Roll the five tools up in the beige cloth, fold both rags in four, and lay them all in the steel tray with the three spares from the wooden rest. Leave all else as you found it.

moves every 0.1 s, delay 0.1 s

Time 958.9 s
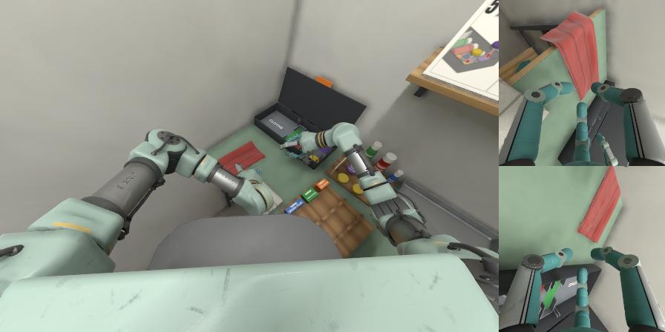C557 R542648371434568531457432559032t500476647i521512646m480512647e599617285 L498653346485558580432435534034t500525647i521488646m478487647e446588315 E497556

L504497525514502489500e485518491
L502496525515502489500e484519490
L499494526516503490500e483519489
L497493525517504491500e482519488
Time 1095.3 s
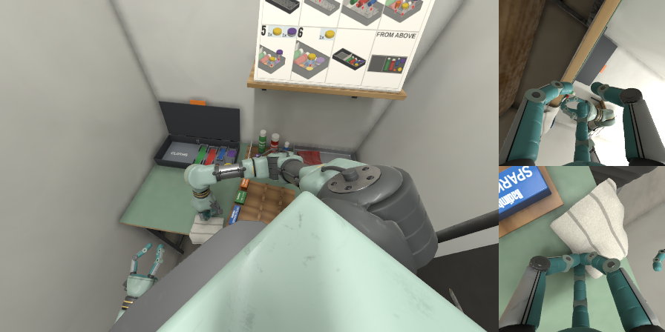C552 R455677321497598481406491468000t500489643i505499645m495499645e527612336 L409681290514500599413451512034t500525647i521488647m478488647e430638184 E458552

R502498504t500496504m503503502
R501498503t500501502i497501500m503501500
R501498502t500503501
Rt500505500
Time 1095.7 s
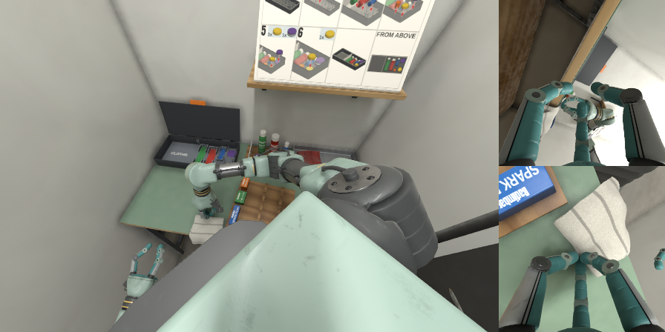C552 R455677322496598481406491468002t500486647i506502648m493502648e527611336 L409681290514500599413451512034t500525647i521488647m478488647e430638184 E458552

Rt500505500
Rt500505500
R501498498501500500500t500499500i504504498m496504499
R501496491506500499500t500495499i507505498m494505499
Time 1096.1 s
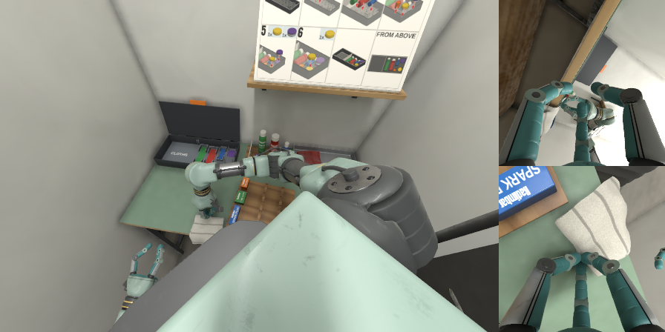C552 R455677323496598481406491468000t500490647i506503648m493503648e528611336 L409681290514500599413451512034t500525647i521488647m478488647e430638184 E458552

R501495484512500498500
R500497477515500498500
R501501477515500498500
R501504482
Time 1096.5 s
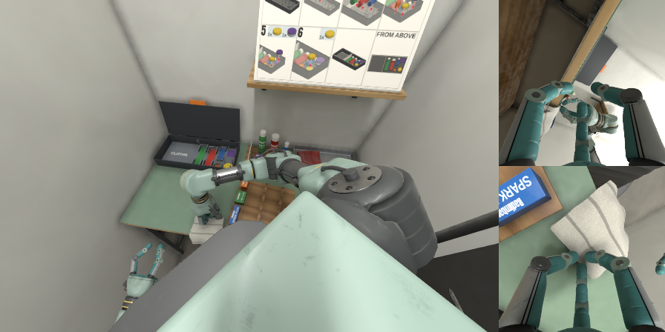C552 R455676318499600493406496467013t500485646i513507646m488507647e526612335 L409681290514500599413451512034t500525647i521488647m478488647e430638184 E458552

R501506490505500499500
R501506495
R501507498
R501507498
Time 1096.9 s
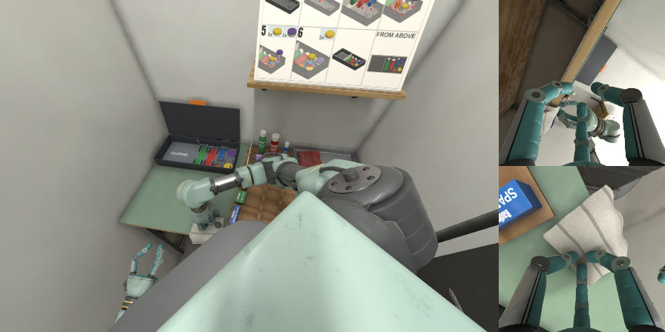C552 R456678315500600500405500467014t500485646i513508646m487507647e523613334 L409681290514500599413451512034t500525647i521488647m478488647e430638184 E458552

R500506498
R500504499
Rm499501500
Rt500500501
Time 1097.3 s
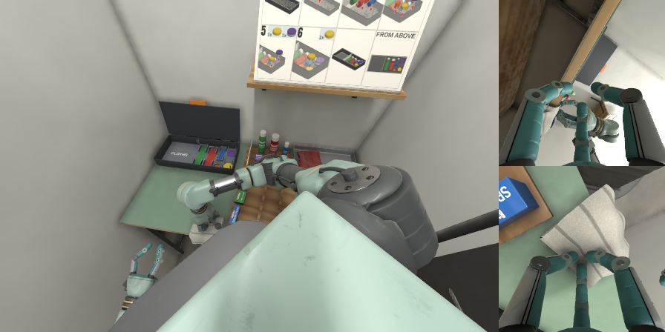C552 R455680315500600500406500467013t500485646i513508646m488506646e523614333 L409681290514500599413451512034t500525647i521488647m478488647e430638184 E458552

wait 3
R501502500m498502502
R501502501
R501503503t500499501
R500503504
R500503505
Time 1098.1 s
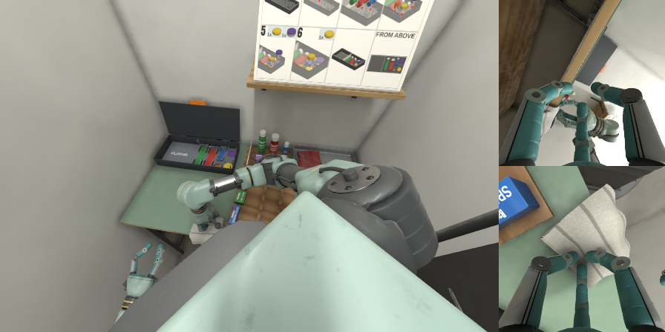C552 R455680316500600500406500467012t500486646i513508646m488507646e523614333 L409681290514500599413451512034t500525647i521488647m478488647e430638185 E458552

R501503505m496502502
R501503505
R501503506t500497501m495502502
hold
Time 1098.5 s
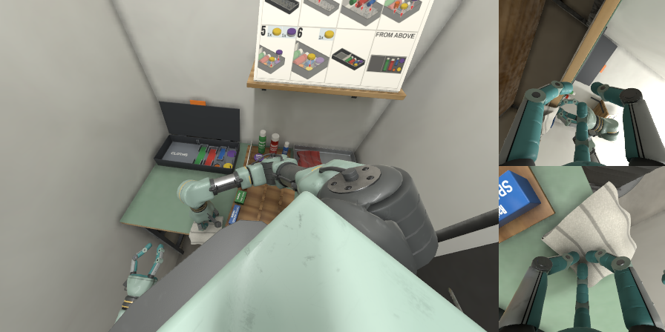C552 R455680317500600500406500467012t500487646i513508646m489508646e523614333 L409681290514500599413451512034t500525647i521488647m478488647e430638185 E458552

Rm494502502
Rt500496502
Ri499500501m494502503
Rm494501503
Rt500496502m494501503
R502503502t500495502i500499500m493501503
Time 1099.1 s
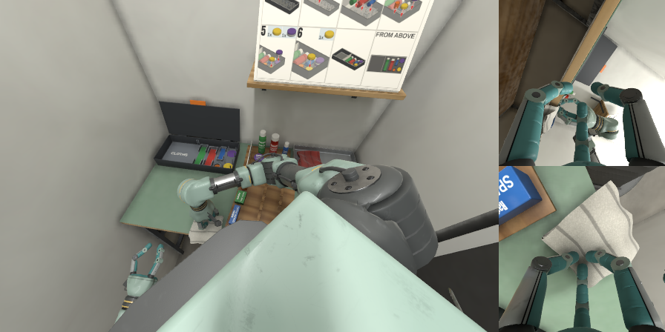C552 R455680317500600500406500467012t500486646i513508647m488507646e523614334 L409681290514500599413451512034t500525647i521488647m478488647e430638185 E458552

R502503503501502500500
R503503505501503500500
R503503506500504500500
R503503506500504500500m494502503
R503503505500504500500
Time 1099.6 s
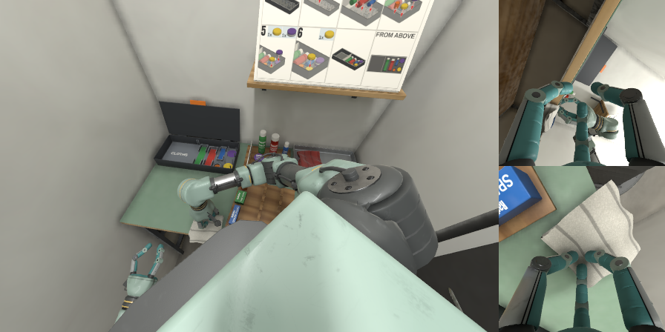C552 R455680318500600500405500469013t500485647i513507647m487507646e523614334 L409681290514500599413451512034t500525647i521488647m478488647e430638185 E458552

R503503505500504500500i500501500
R503503506500505500500
R503503506500505499500m493502502
R503503506500505499500
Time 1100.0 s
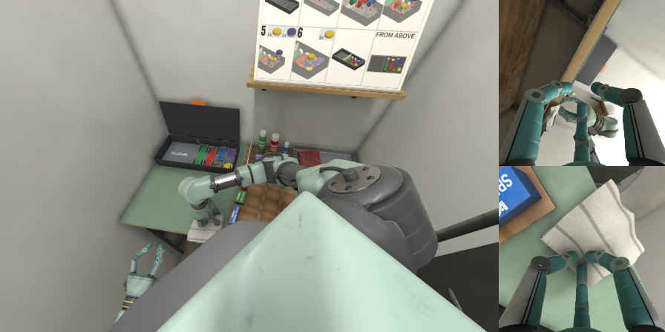C552 R455680320499600500403499474013t500485647i513507647m487507647e524613334 L409681290514500599413451512034t500525647i521488647m478488647e430638185 E458552

R503503505
R503503504500502500500i501500500
hold
Rm494502503
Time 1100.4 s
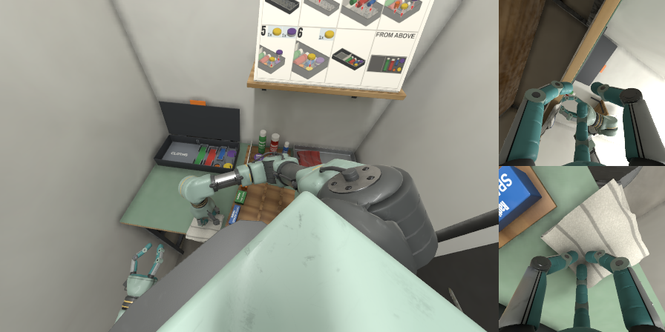C552 R455680321500600500403500478014t500485647i512508647m486507646e524613334 L409681290514500599413451512034t500525647i521488647m478488647e430638185 E458552

R503503501
hold
Rm495502503
hold
R502503499
R502503497t500497501
R502503495
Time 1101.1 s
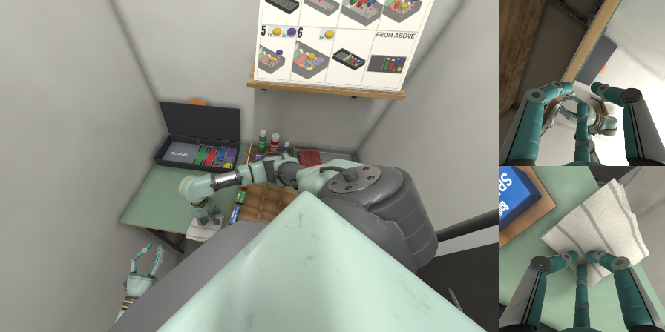C552 R455680321499600500402500478014t500484647i513508647m487507647e524613334 L409681290514500599413451512034t500525647i521488647m478488647e430638185 E458552

R502503495m495503502
R502500495
R502497495501500499500t500499501
R502492496m497504501
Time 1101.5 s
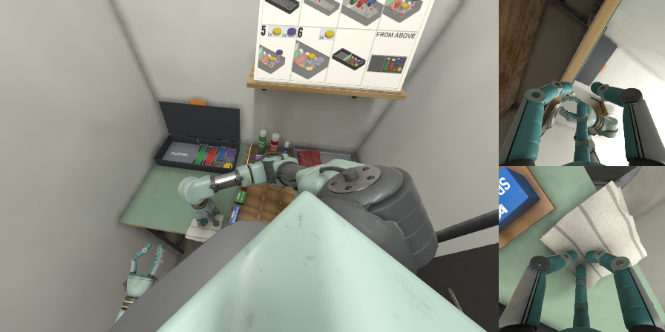C552 R455679319500600500402500478016t500483647i513508647m484507648e524613334 L409681290514500599413451512034t500525647i521488647m478488647e430638184 E458552

R501487497503500499500m499503501
R500485498503499500500t500502500m501501500
R500486498504499499500t500502499m503499499
R500490497504499499500m504498498
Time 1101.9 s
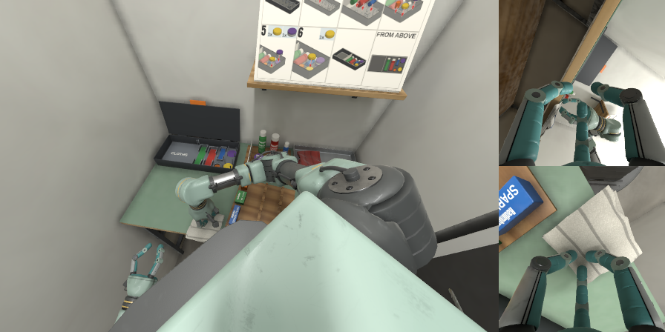C552 R455676318500600503403501478018t500483648i513508647m483510648e523612334 L409681290514500599413451512034t500525647i521488647m478488647e430638184 E458552

R499494495505499499500t500499499i502501500m501499498
R499496493506499499500
R499497491507499498500t500496500i503502500m498501500
R499497490508499498500t500496500i503502500m497502500
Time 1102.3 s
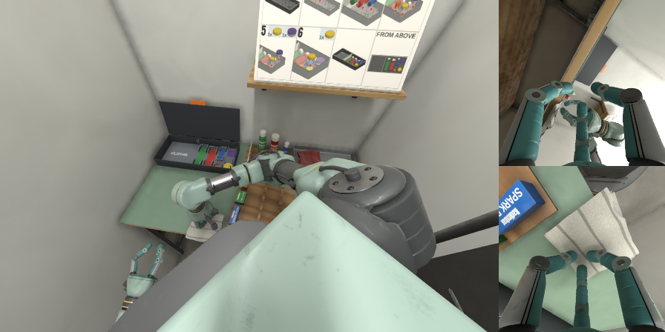C552 R455674317502599510403505476018t500483647i515509647m485509646e519612334 L409681290514500599413451512034t500525647i521488647m478488647e430638184 E458552

R498497489508498498500t500496500i504502500m497502500
R498497487509498498500t500495500i505503500m495503500
R498496487509498497500t500497500m497502500
R498496486510499497500t500494500i506503500m494503500
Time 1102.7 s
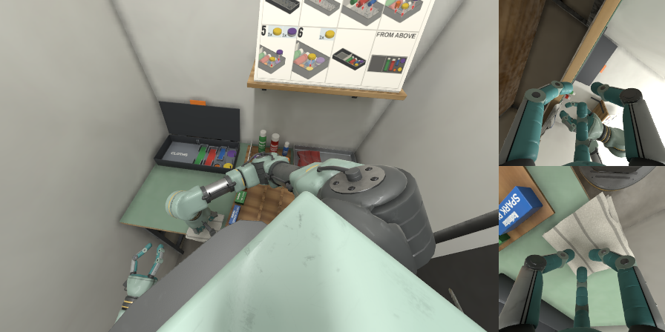C552 R454674313505598520404510475029t500477647i520511647m481511646e514612332 L409681290514500599413451512034t500525647i521488647m478488647e430638184 E458552

R498496486510499497500t500497500i503502500m497502500
R498496486510499498500t500493500i506504500m494504500
R498495487510499498500t500497500i503502500m497502500e480502488
R498495488509499498500t500493500i506504500m493504500
